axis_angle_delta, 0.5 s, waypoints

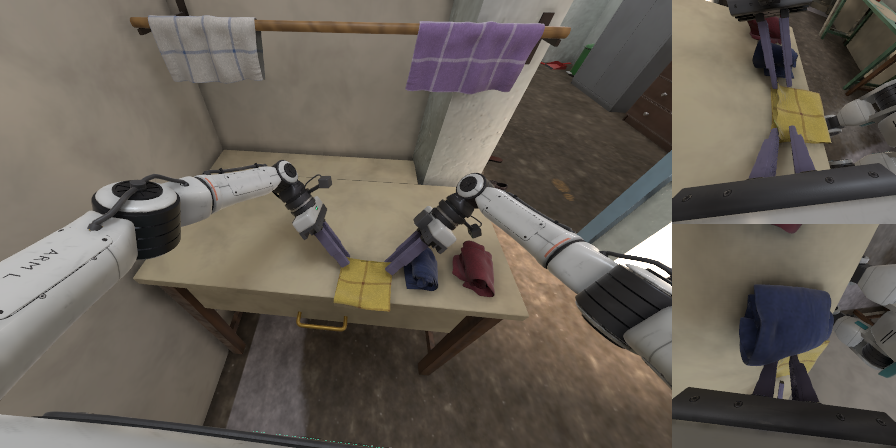R 505 -98 807, -31 59 -75, -92 1 39, 20. L 515 24 806, -32 -60 -73, -92 0 40, 20. Base. Head 6 49. Camera 148 7 1360, 66 7 -75, 10 -100 0

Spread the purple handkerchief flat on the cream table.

right position: 0.8 0.1 0.1; rotation: -0.24 -0.97 -0.01 1.0
left position: 0.7 -0.1 0.1; rotation: -0.31 -0.95 -0.07 1.1
